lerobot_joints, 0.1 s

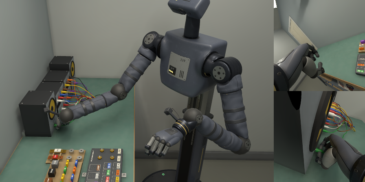R joints 37 6 4 46 -45 -91 133, 584 -450 13, 27 -33 -90, -65 -76 9, 1, tips 17 35 105, 19 57 107, 6 45 63, -10 43 56, -22 42 51. L joints 2 27 -2 134 8 -62 23, 527 260 264, 58 0 -82, -82 0 -58, 9, tips 18 -30 106, 18 -65 108, 7 -43 74, -10 -40 66, -21 -39 59. Torso joints 833. Base. Camera 1036 760 929, -57 -66 -48, -76 64 2
{"right_j1.pos": 37.4, "right_j2.pos": 5.9, "right_j3.pos": 4.0, "right_j4.pos": 46.5, "right_j5.pos": -45.3, "right_j6.pos": -91.0, "right_j7.pos": 133.2, "right_grip.pos": 1, "right_thumb_x.pos": 16.7, "right_thumb_y.pos": 35.3, "right_thumb_z.pos": 105.1, "right_index_x.pos": 18.8, "right_index_y.pos": 56.8, "right_index_z.pos": 107.2, "right_middle_x.pos": 6.4, "right_middle_y.pos": 44.9, "right_middle_z.pos": 62.7, "right_ring_x.pos": -9.8, "right_ring_y.pos": 42.7, "right_ring_z.pos": 56.3, "right_little_x.pos": -21.8, "right_little_y.pos": 41.6, "right_little_z.pos": 50.8, "left_j1.pos": 2.1, "left_j2.pos": 27.3, "left_j3.pos": -2.4, "left_j4.pos": 134.2, "left_j5.pos": 7.6, "left_j6.pos": -62.2, "left_j7.pos": 23.2, "left_grip.pos": 10, "left_thumb_x.pos": 17.6, "left_thumb_y.pos": -29.7, "left_thumb_z.pos": 106.2, "left_index_x.pos": 17.5, "left_index_y.pos": -64.7, "left_index_z.pos": 107.6, "left_middle_x.pos": 6.5, "left_middle_y.pos": -43.5, "left_middle_z.pos": 74.1, "left_ring_x.pos": -9.7, "left_ring_y.pos": -40.1, "left_ring_z.pos": 66.2, "left_little_x.pos": -21.0, "left_little_y.pos": -38.6, "left_little_z.pos": 59.2, "t1.pos": 832.6, "forward.pos": 0.0, "left.pos": 0.0, "turn_left.pos": 0.0}

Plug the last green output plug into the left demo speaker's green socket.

{"right_j1.pos": 40.6, "right_j2.pos": 6.7, "right_j3.pos": 4.0, "right_j4.pos": 40.8, "right_j5.pos": -45.3, "right_j6.pos": -88.6, "right_j7.pos": 134.5, "right_grip.pos": 0, "right_thumb_x.pos": 21.7, "right_thumb_y.pos": 56.3, "right_thumb_z.pos": 92.1, "right_index_x.pos": 23.7, "right_index_y.pos": 35.8, "right_index_z.pos": 92.2, "right_middle_x.pos": 6.4, "right_middle_y.pos": 44.9, "right_middle_z.pos": 62.6, "right_ring_x.pos": -9.8, "right_ring_y.pos": 42.8, "right_ring_z.pos": 55.3, "right_little_x.pos": -21.3, "right_little_y.pos": 41.2, "right_little_z.pos": 51.2, "left_j1.pos": 2.5, "left_j2.pos": 27.1, "left_j3.pos": -2.8, "left_j4.pos": 133.8, "left_j5.pos": 7.4, "left_j6.pos": -62.3, "left_j7.pos": 23.1, "left_grip.pos": 10, "left_thumb_x.pos": 17.6, "left_thumb_y.pos": -29.7, "left_thumb_z.pos": 106.2, "left_index_x.pos": 17.3, "left_index_y.pos": -64.4, "left_index_z.pos": 107.5, "left_middle_x.pos": 6.5, "left_middle_y.pos": -43.6, "left_middle_z.pos": 74.3, "left_ring_x.pos": -9.7, "left_ring_y.pos": -40.2, "left_ring_z.pos": 65.5, "left_little_x.pos": -21.2, "left_little_y.pos": -38.8, "left_little_z.pos": 58.8, "t1.pos": 832.6, "forward.pos": 0.2, "left.pos": 0.0, "turn_left.pos": 0.0}
